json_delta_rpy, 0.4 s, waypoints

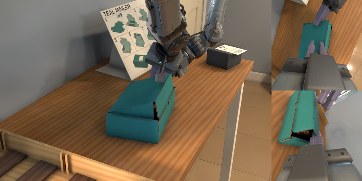R 357 -110 965, 58 77 -27, 38 4 92, 4. L 342 -9 1012, 24 -55 -80, -93 9 -35, 19. Base. Camera 220 1016 1457, 17 -89 -43, -98 -18 0

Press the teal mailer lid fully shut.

{"right": {"position": {"x": -1.6, "y": -0.2, "z": -2.1}, "rotation": {"roll": -0.4, "pitch": 0.2, "yaw": 0.2}, "grip": 0.00}, "left": {"position": {"x": 10.9, "y": 14.0, "z": -12.4}, "rotation": {"roll": 0.1, "pitch": 0.0, "yaw": 0.0}}, "base": {"forward": 0.0, "left": 0.2, "turn_left": 0.0}}
